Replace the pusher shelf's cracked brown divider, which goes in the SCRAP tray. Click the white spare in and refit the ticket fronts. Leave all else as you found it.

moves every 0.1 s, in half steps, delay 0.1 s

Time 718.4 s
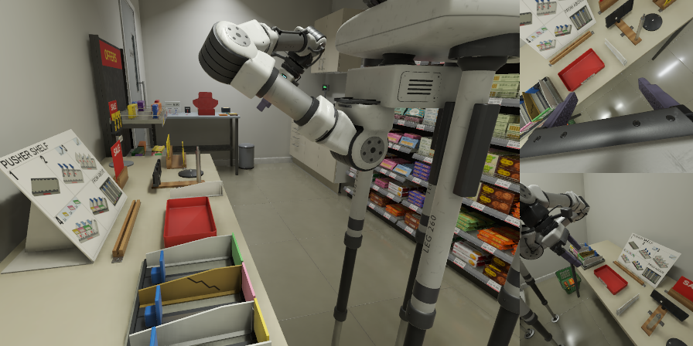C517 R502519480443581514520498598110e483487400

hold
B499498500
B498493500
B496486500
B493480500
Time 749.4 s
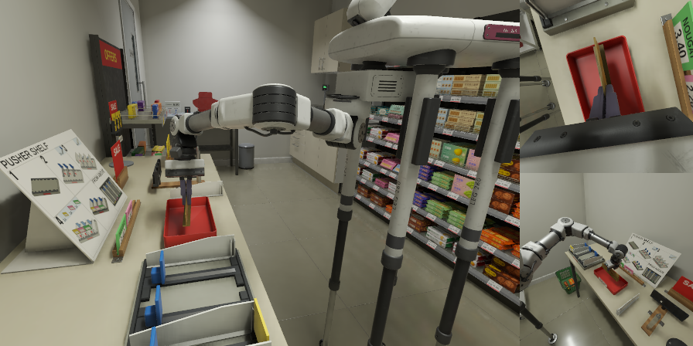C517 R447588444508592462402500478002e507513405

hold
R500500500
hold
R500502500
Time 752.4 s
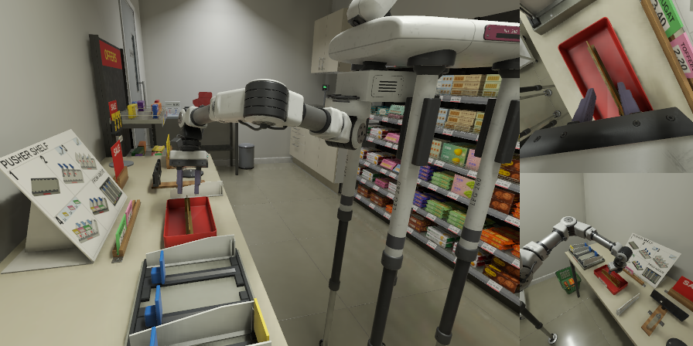C517 R445583458498592461400500506040e502511410

R481502581500560500500e473500531
R482510581500560500500e473506531
R482516581500560500500e473508531
R482516581501560502500e475510530
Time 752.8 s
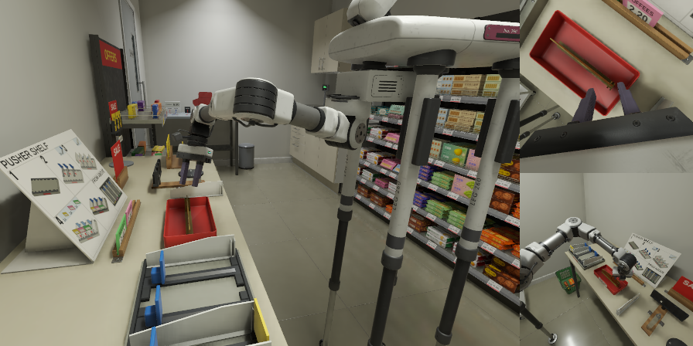C517 R442584475482592465412501547040e497510417

R486512583501560502500e477508530
R488510587501560502500e478508531
R489506589501560502500e480506530
R490504588501558502500
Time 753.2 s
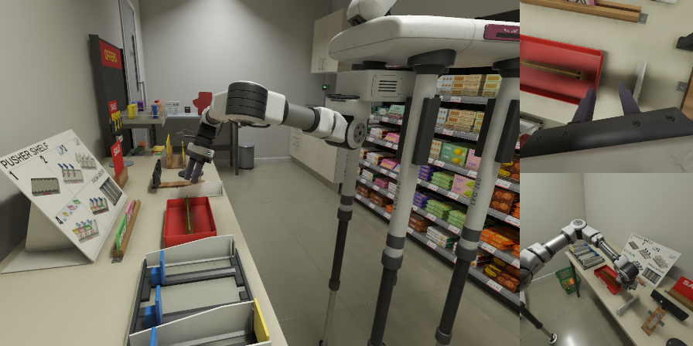C517 R439587493468592476441500581040e491512424

R494502577500548500500
R497500560500534500500
R498500532500518500500
hold
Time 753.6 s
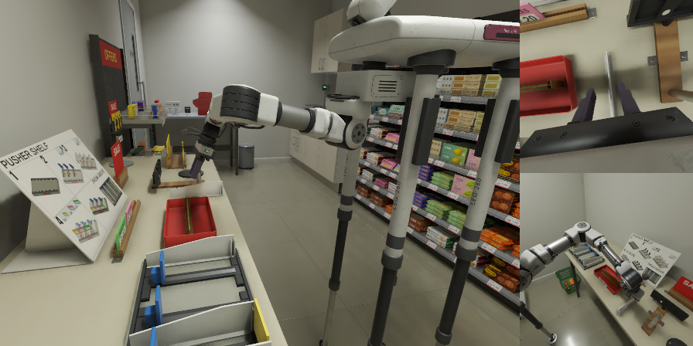C517 R438587507462591487468501595040e487514430

R500500500
hold
R500504500501500502500
R500520500501504502500
R502538499500508500500
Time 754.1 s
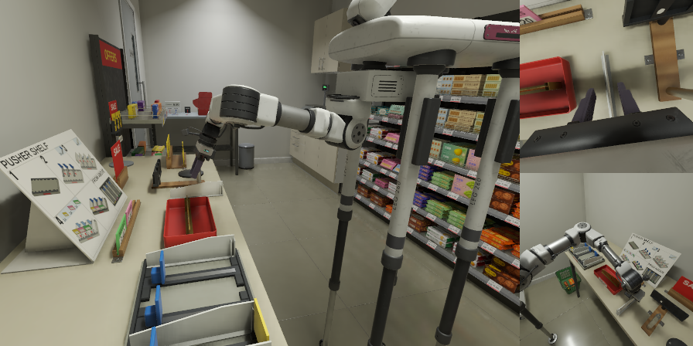C517 R438587508461591487469500595040e487514430

R502554499500508500500e496522497
R502560499500508500500e496522500
R502550499
R502536499
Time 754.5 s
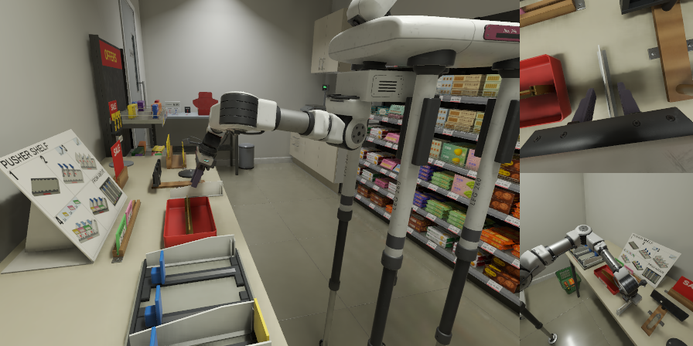C517 R438597508460591490475500597040e486518430

R500518500
R500506500
hold
hold
R499500498500500500460
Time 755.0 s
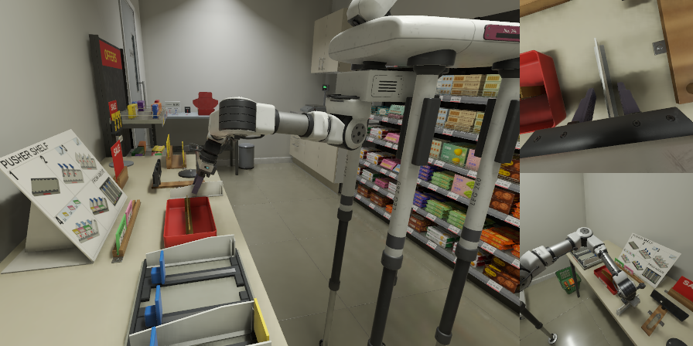C517 R439602508460591490476500597040e486521430

hold
hold
hold
hold
hold
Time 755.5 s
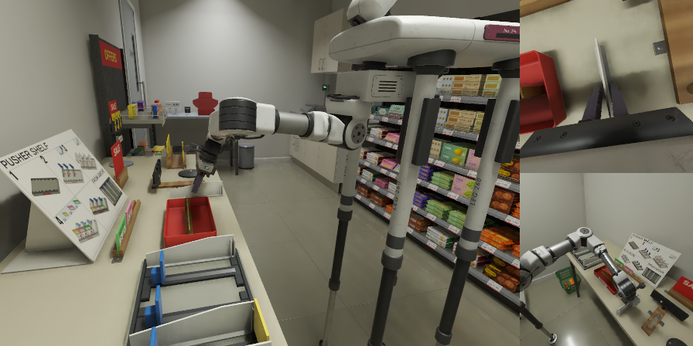C517 R438602507460591490476500597004e486521430

hold
hold
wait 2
R500478500
R501456493
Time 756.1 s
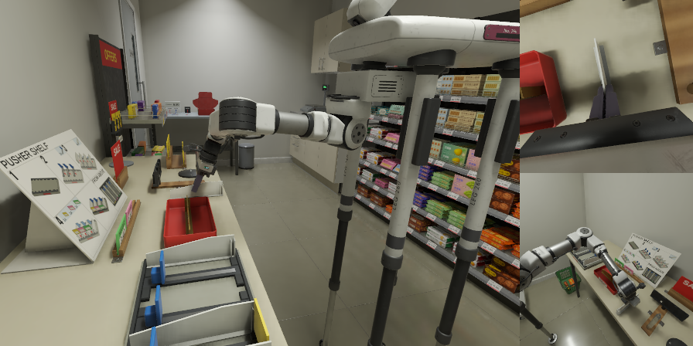C517 R438602507460591490476500597002e486521430

R506444463
R512444431
R516446402e566456418
R518452385e580460410
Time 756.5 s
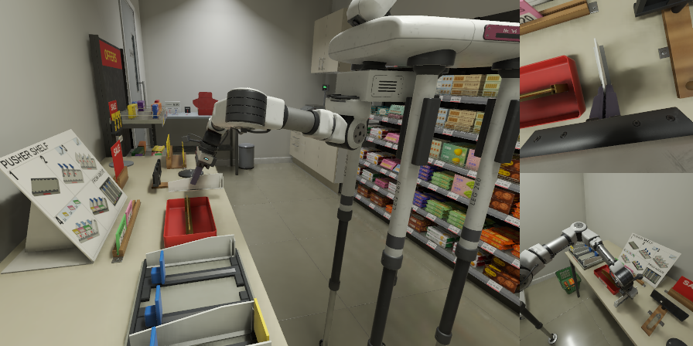C517 R440590498460591490476500597002e491515423

R523460377e593468409
R524466374e602476413
R525472371e609482418
R525474371e612486428
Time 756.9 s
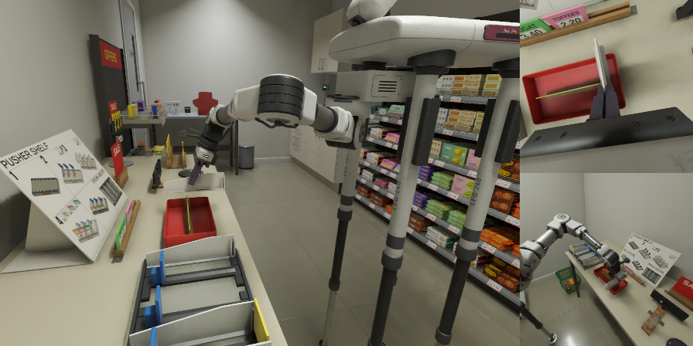C517 R444582472460591490476500597002e510508404

R525478371e614490438
R525480371e614496447
R526482370e613502457
R526484370e609502468
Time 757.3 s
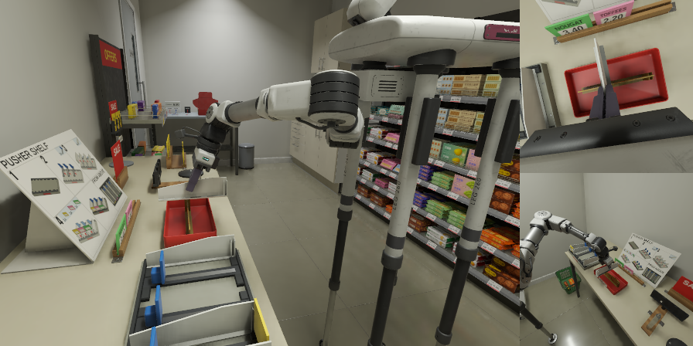C517 R450577441460591490476500597002e540506388

R526486370e605508474
R526488370e598510482
R528490369e592512487
R529490371e581514493
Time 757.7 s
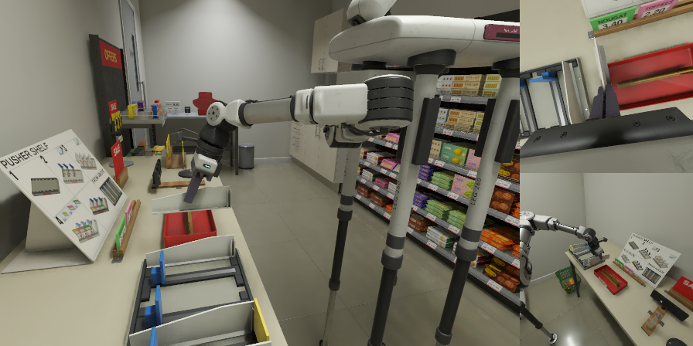C517 R456574414460591490475500597002e562509383

R529490371e572518495
R529494371e561522496
R529498371500500500500e548524498
R528506374e539526498
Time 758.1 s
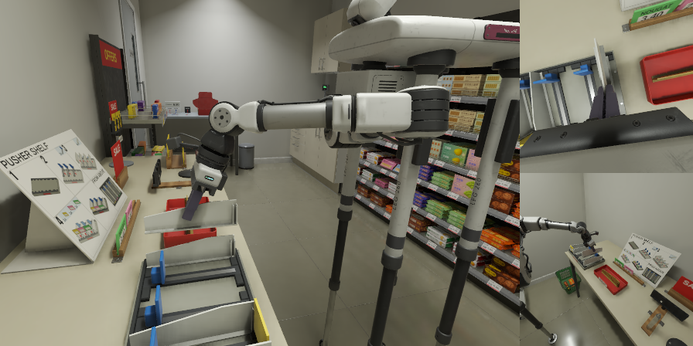C517 R461573390460591490475500597002e572512383

R527520384e530528498
R524536401500498500500e521534496
R516558434e511540495
R508574467e499542494
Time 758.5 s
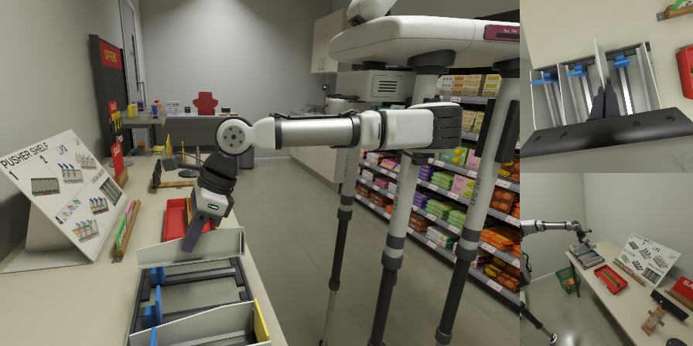C517 R466578367460591490475500597002e579518382

R501570488e497538495
R499554498e501526497
R501530502
hold
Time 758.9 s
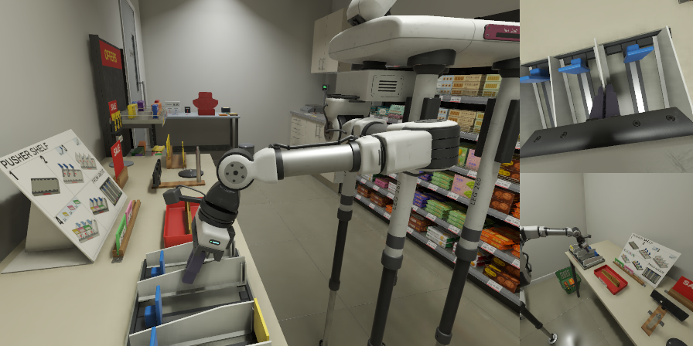C517 R466592364460591490475500597002e579526381

R500500500
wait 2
R498502501
R496506502500502500500
R498510501
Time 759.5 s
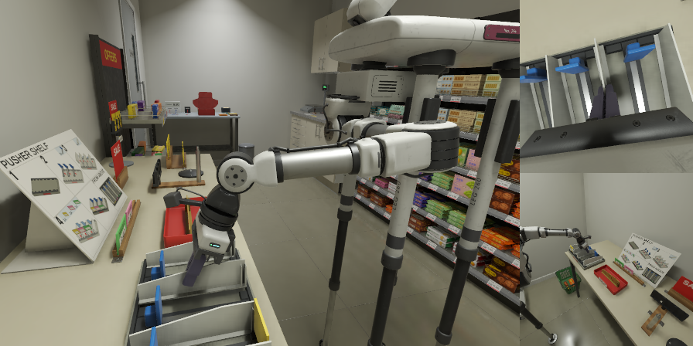C517 R466593364460591490475500597002e579527381

R500512500
R500512500
R500512500
R500512500
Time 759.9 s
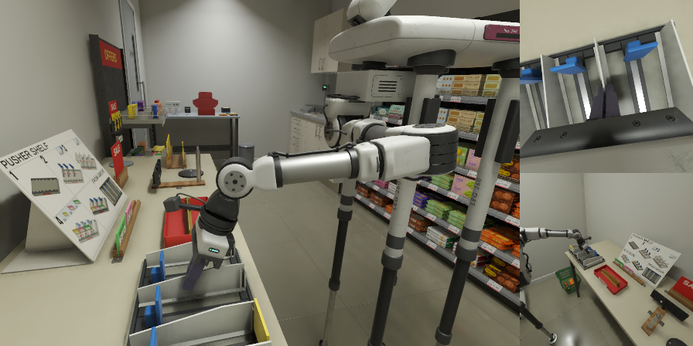C517 R466595365460591490475500597002e579528381

R500516500
R500516500
R500522500
R499526498
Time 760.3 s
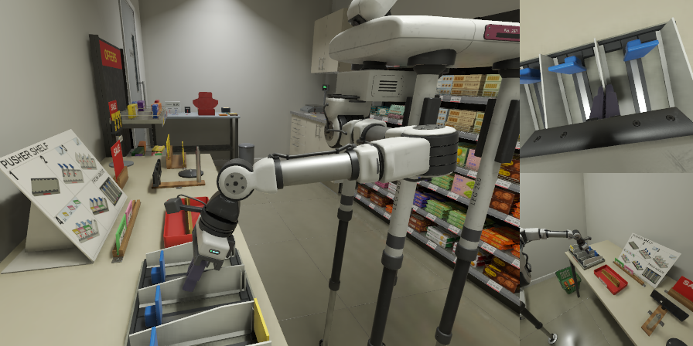C517 R466595365460591490476500597002e579529381

R499530498
R499530498
R499530498
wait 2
R499524498
R499520498
R499514498
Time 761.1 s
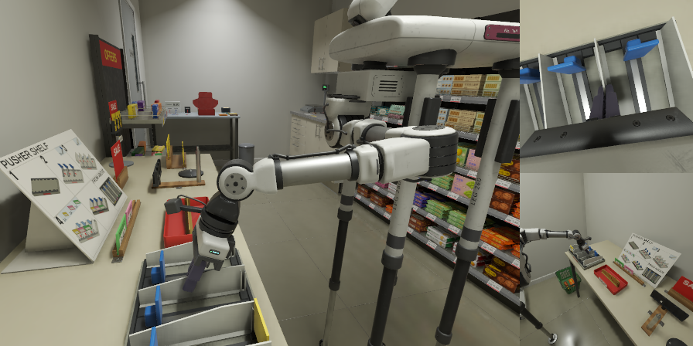C517 R466596365460591490476500597002e579529381

R499508498
R499502498e500496500
R499498498e496490500
R499496498
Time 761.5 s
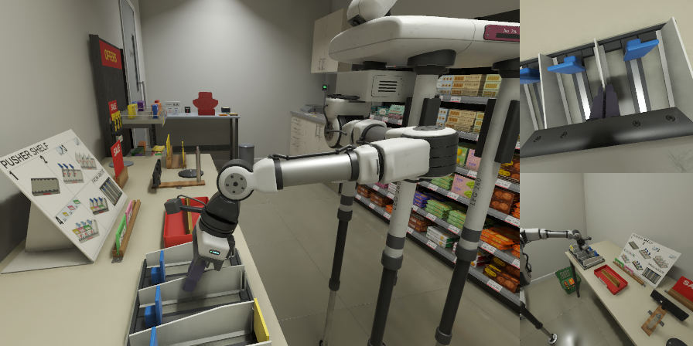C517 R466596365460591490476500597002e579529381

hold
hold
R500500500
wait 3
R500500500500500500515
hold
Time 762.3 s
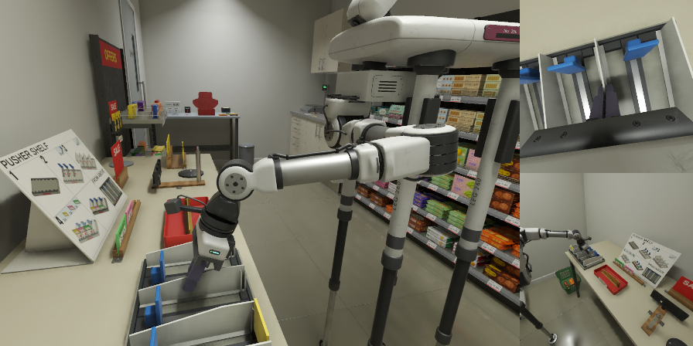C517 R466596365460591490476500597002e579528381

hold
hold
hold
hold
R500478500500500500523
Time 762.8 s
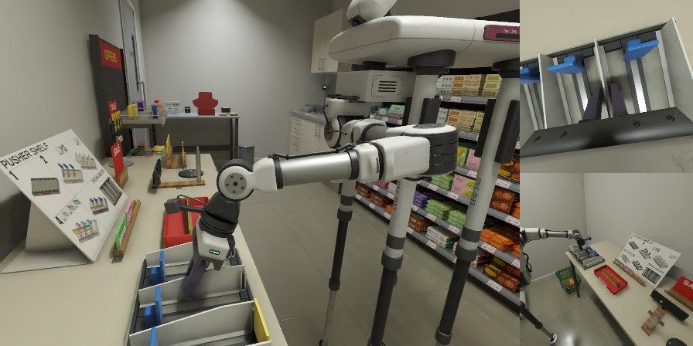C517 R466596365460591490476500597017e579528381

R497452499500498500500
R495430503500492500500
R488424508500484500500e487450505
R468426525500468500500e462438505
